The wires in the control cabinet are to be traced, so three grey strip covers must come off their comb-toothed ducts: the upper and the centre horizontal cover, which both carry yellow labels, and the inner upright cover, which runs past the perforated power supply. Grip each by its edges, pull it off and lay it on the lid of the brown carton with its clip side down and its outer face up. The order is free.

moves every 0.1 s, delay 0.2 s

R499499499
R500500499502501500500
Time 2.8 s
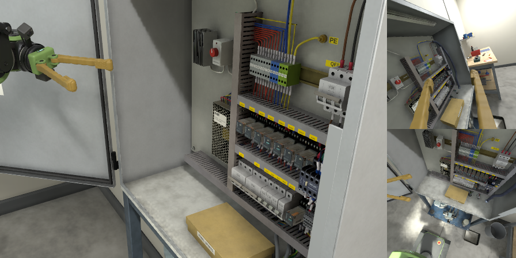C524 R444554444585508448448516416096e344500352

R503502498505502500495
R507504497508503500500
R510506496512504500495
R513508496515505501500
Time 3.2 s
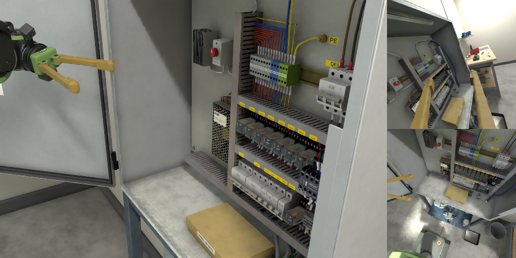C524 R446555443584511447446521419091e344499352

R515509497517505501495
R516509497518505501500
R516509497518506501495
R516509497518506501500
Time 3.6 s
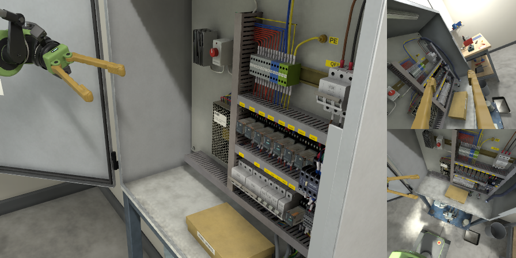C524 R453559442579525445439538430082e344499354

R516509498518506501495
R516509498518506501500
R516508499518506500496
R516508499518506500500
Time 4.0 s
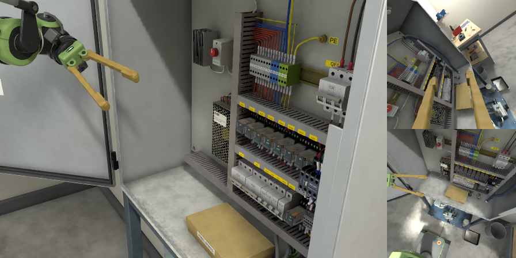C524 R460564441574540446433554449073e343499356

R516508499518505501495
R516508500518505501500
R515508500519506501495
R515507501519506500500
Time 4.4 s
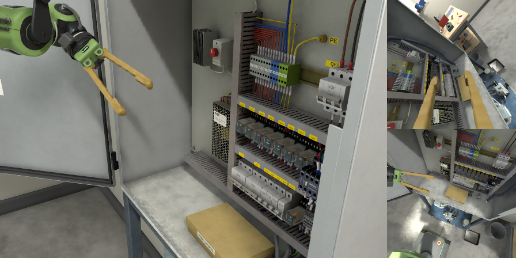C524 R468568441569554452429564470065e342499356

R515507502518506500495
R515507502518506501500
R516506503518505501495
R516506502518505500500
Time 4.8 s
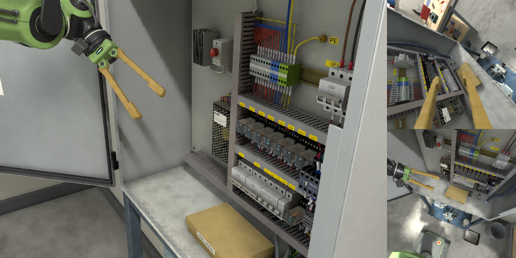C524 R475571442564567461427568495056e341499357

R515506503518506500496
R515505504518506501500
R515505505518506501495
R515505505519506500500
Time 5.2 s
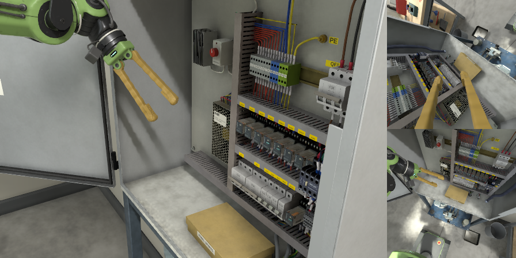C524 R482574443560576474427565519048e341499358

R515505505519506500495
R515504505518506500500
R515504506518506500497
R515504506518506501500
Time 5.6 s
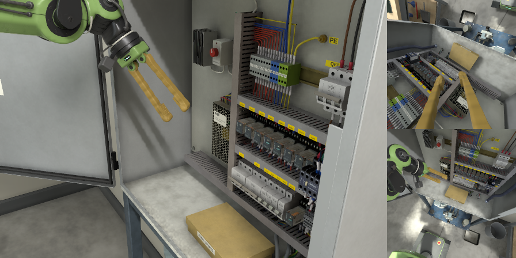C524 R489577446558581490429556542038e340499359

R515503506518506501500
R515503508518505500500
R514503508519506500500
R514502508519506500500
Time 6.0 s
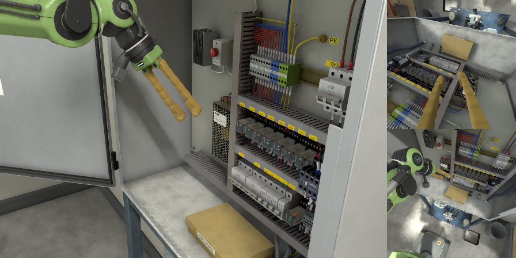C524 R496579449557582506433542561036e341499361

R515502509518506501500
R515502509518506501500
R515502509518506500500
R513501509517506500500
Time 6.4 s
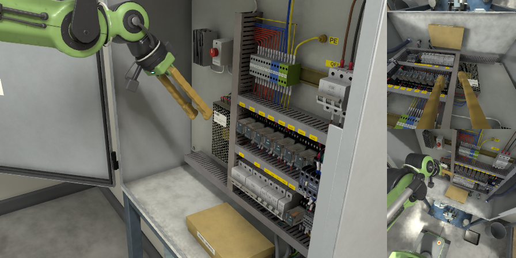C524 R503580453557579522439523576036e342499363

R512500508515505500500
R510500506513504500500
R507500505510503500500
R504499503506502500500
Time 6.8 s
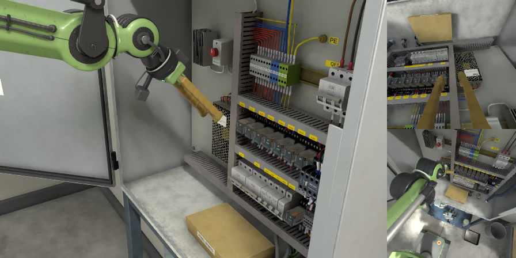C524 R509581456560572535445505584036e345499365

R501499501503501500500
hold
hold
hold
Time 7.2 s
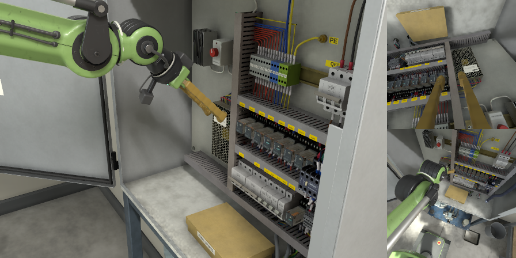C524 R510581457560570538447500585036e345499365

hold
hold
R498498499
R498497499
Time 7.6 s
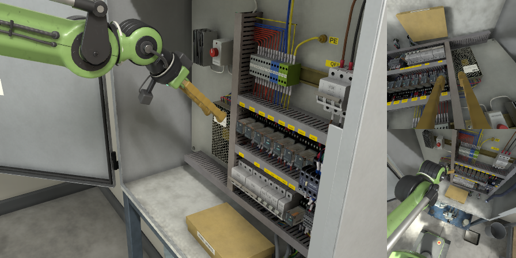C524 R510581457560570538447500585036e345499365

hold
hold
R500499500
R505499503
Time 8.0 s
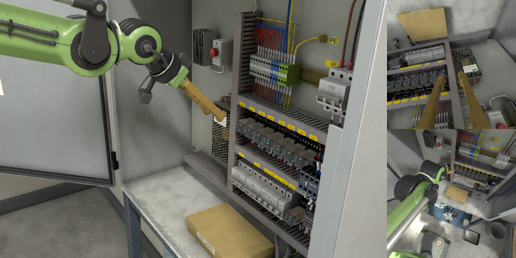C524 R510581457560570538447500585036e345499365

R512499506
R516498508
R516498508501501500500
R514498508
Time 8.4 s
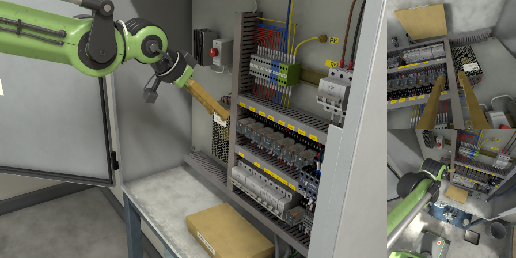C524 R513581459560571538447500585036e348499366

R511498507
R508498505
R506498503
R504499502
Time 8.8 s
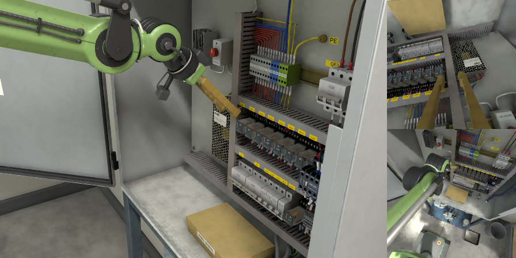C524 R519581462560570538448499585036e355499370

hold
R498498499
R498498499500500500464
hold
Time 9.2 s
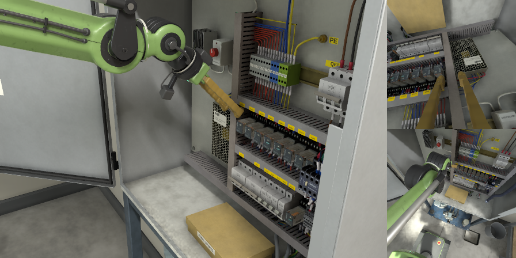C524 R520581463560570538448499585036e356499371

hold
hold
hold
hold
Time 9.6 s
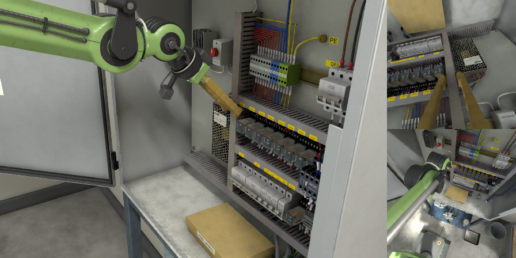C524 R520581463560570538448499585024e356499371

hold
hold
hold
hold
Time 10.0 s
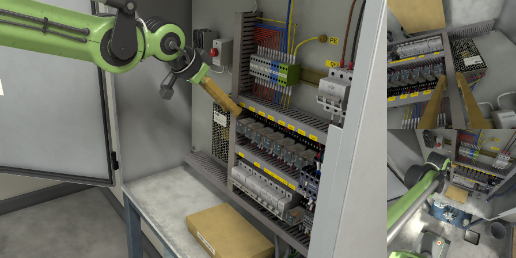C524 R520581463560570537448499585023e356499371

R498498499
R496498498
R495498497
R493498496
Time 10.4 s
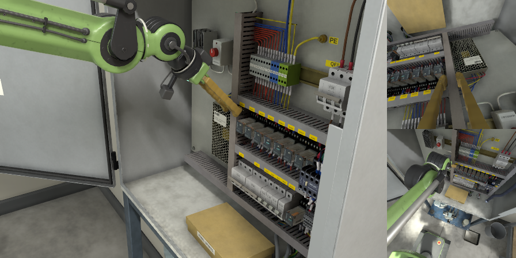C524 R520581463560570538448499585023e356499371

R491498494
R490498494
R494500496
R493499496
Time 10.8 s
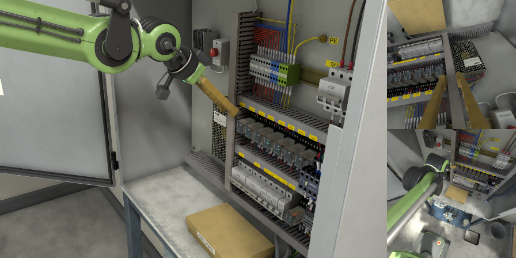C524 R518580461560570538448499585023e353499369

R488497492
R484497490
R477497485498498499500
R474499482496496499500
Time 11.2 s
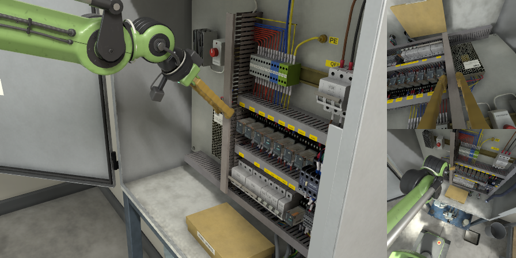C524 R514580459560570538448499585023e349498367

R480505484492493498500
R490511489487490498500
R495515492485488498500
R496514491485487497500
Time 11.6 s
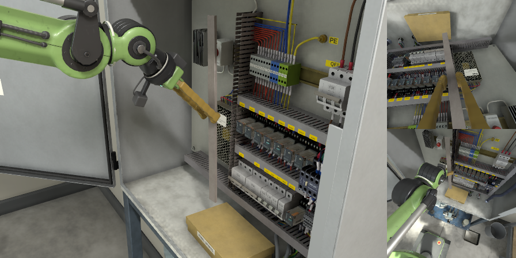C524 R506583453559573535440510579023e342499363

R496514491485487497500
R496515492485488497500
R497515492485488497500
R496514491485488497500
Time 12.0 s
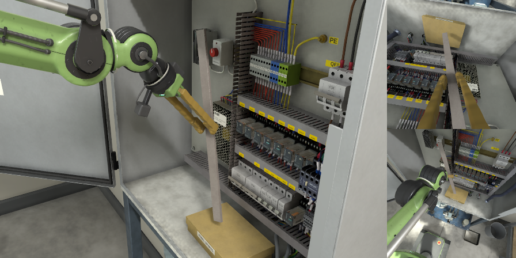C524 R505589450556577530429527565023e343499364

R497514491485487497500
R496514492485487497500
R497514492485488497500
R497514492484489497500
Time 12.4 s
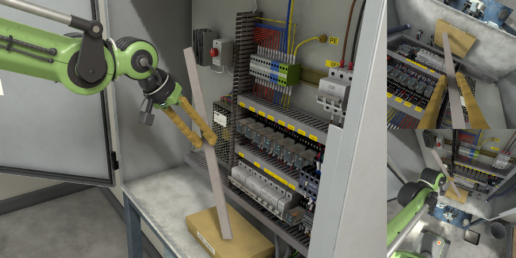C524 R504596447555580523420544540023e346499365

R498515492483489499500
R499515493483490500500
R501516493483491501500
R501517493482493502500
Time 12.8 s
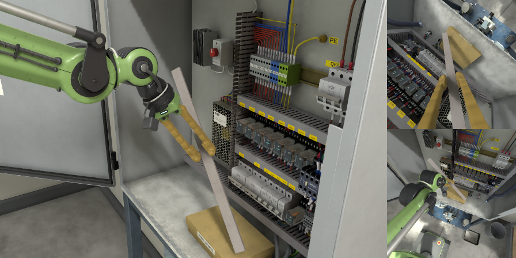C524 R503603444554583512416552515023e350498368

R503517495481494503500
R504517496481495504500
R504516496481496504500
R504516495481496504500
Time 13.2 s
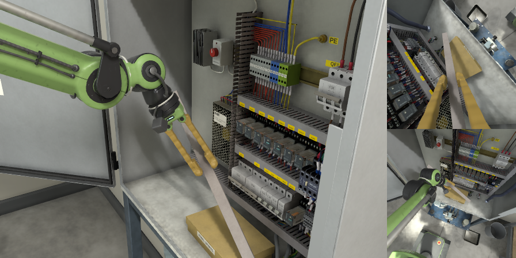C524 R505611442551586494414550493023e359499374

R504516496481496504500
R505516496481496504500
R505516496481496504500
R504516496481496504500
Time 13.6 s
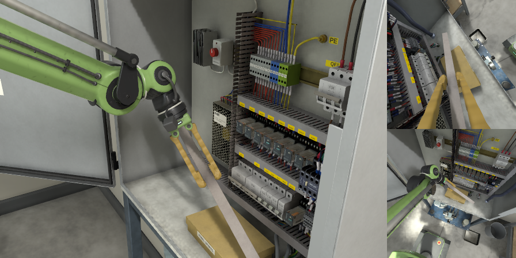C524 R507619440547584474412541475023e370501383

R504516496481496504500
R505516497481496504500
R509520498482496504500
R513525501484496504500
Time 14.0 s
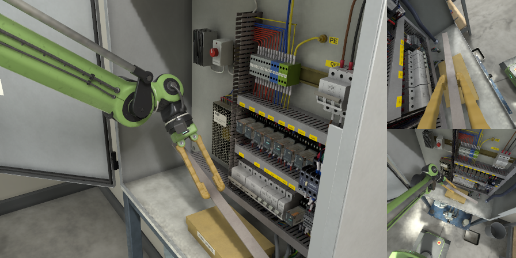C524 R509627439544577454412527460023e382506393

R518529507489498502500
R520530510494499501500
R519526510
R514519508
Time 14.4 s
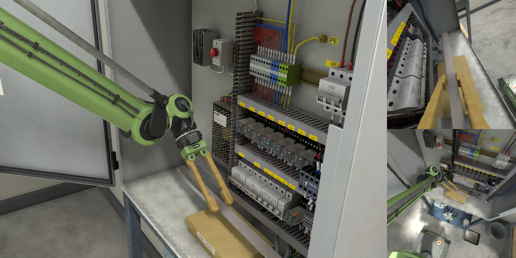C524 R516639441544569443413516453023e396514406

R507509504
hold
hold
hold
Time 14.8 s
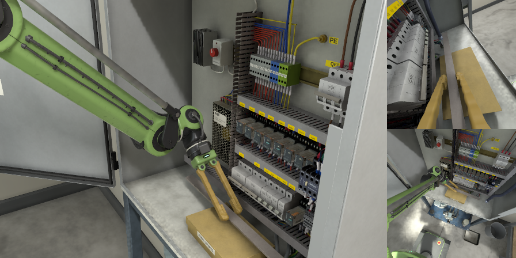C524 R521644443543570443413515453023e401518409

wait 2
R499499500
R500501499
R501502499
R502502499
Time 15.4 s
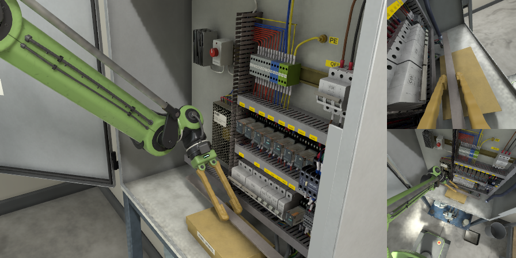C524 R521644443544570443413515453023e401518409

R501502500501499500500
R501503500
R500502499
R500502499
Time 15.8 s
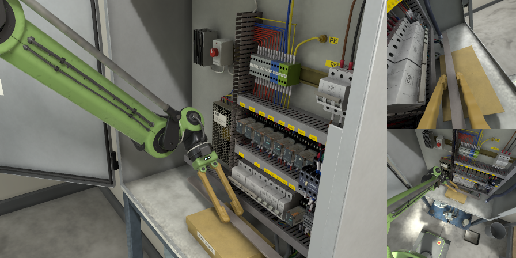C524 R521646443544570444414516452023e402518410

R499502499
R499503500
R499503500
R499499499
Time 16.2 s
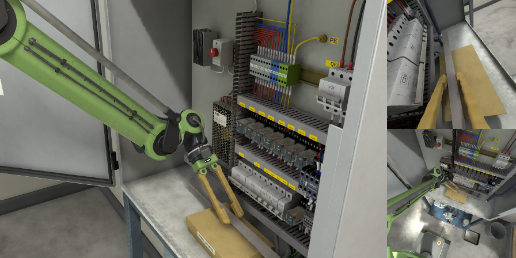C524 R522648443544570444414516452023e403519410

hold
hold
hold
hold
